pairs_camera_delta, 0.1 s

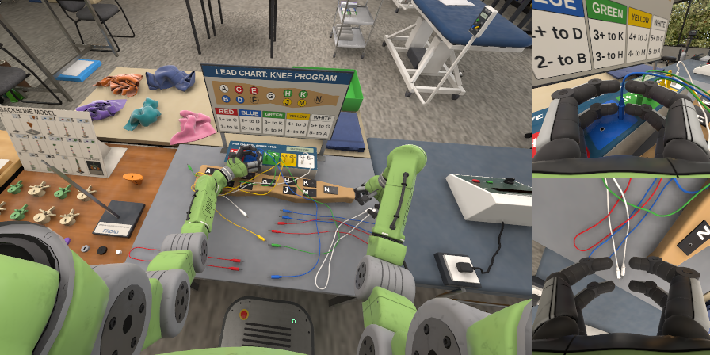R 360 101 751, 0 58 82, -52 -70 49, 20, tips 19 -18 131, 18 18 130, -18 18 130, -18 -17 130. L -34 -106 894, 73 -56 39, 69 60 -42, 5, tips 18 12 130, 18 -9 129, -18 -12 130, -18 13 129. Base. Camera 1544, 0 -58 -82

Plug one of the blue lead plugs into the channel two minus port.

R: position x=+0 y=+0 z=+1 grip=-1 thumb thumb_x=+0 thumb_y=+0 thumb_z=+0 index index_x=+0 index_y=+0 index_z=+0 middle middle_x=+0 middle_y=+0 middle_z=+0 ring ring_x=+0 ring_y=+0 ring_z=+0 | L: position x=+0 y=+1 z=+1 rotation rx=-0.1 ry=+0.0 rz=+0.0 grip=+17 thumb thumb_x=+0 thumb_y=+6 thumb_z=+0 index index_x=+0 index_y=-10 index_z=+1 middle middle_x=+0 middle_y=-8 middle_z=+1 ring ring_x=+0 ring_y=+6 ring_z=+1 | base forward=+0 left=+0 turn_left=+0.0
